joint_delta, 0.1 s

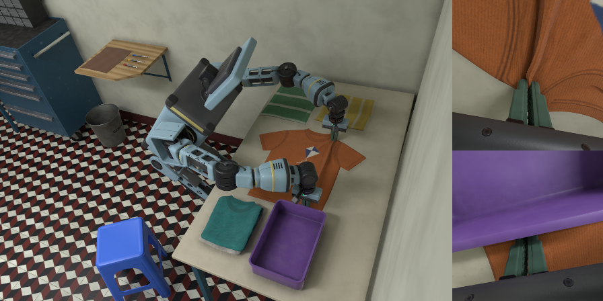R joints 135 24 -104 54 -80 87 -60, 688 -249 795, 0 -4 -100, -100 1 0, 4. L joints 136 18 -107 51 -74 84 -59, 691 191 794, 0 -1 -100, -100 1 0, 4. Torso joints 244. Base. Camera 952 -1165 2118, -39 59 -70, 89 43 -13

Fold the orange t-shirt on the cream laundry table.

R498499499498500499499496 L497499499497499499498502 B500500500
